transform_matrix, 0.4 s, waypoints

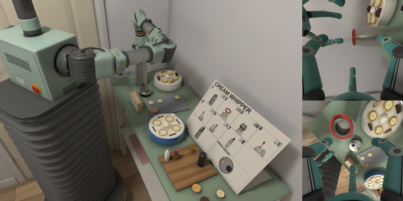R 564 -126 238, 16 3 -99, -15 -99 -5, 97, tips 0 -58 147, 48 28 147, -48 28 147. L 509 -33 203, 89 -45 -10, -30 -41 -86, 119, tips 0 68 147, 59 -34 147, -59 -34 147. Base. Camera -393 -762 813, 67 40 -62, 52 -85 1
right matrix: 0.976 -0.147 0.163 0.564 -0.153 -0.988 0.027 -0.126 0.157 -0.051 -0.986 0.238; gripper: 0.097; thumb: 0.000 -0.058 0.147; index: 0.048 0.028 0.147; middle: -0.048 0.028 0.147
left matrix: -0.347 -0.305 0.887 0.509 -0.793 -0.410 -0.451 -0.033 0.501 -0.860 -0.099 0.203; gripper: 0.119; thumb: 0.000 0.068 0.147; index: 0.059 -0.034 0.147; middle: -0.059 -0.034 0.147
base: 0.000 0.000 0.000

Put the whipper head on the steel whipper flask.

right matrix: 0.590 -0.789 0.170 0.538 -0.803 -0.596 0.019 -0.153 0.086 -0.148 -0.985 0.216; gripper: 0.088; thumb: 0.000 -0.054 0.147; index: 0.044 0.026 0.147; middle: -0.045 0.026 0.147
left matrix: -0.346 -0.305 0.887 0.509 -0.794 -0.409 -0.450 -0.032 0.500 -0.860 -0.100 0.202; gripper: 0.120; index: 0.058 -0.034 0.147; middle: -0.058 -0.034 0.147
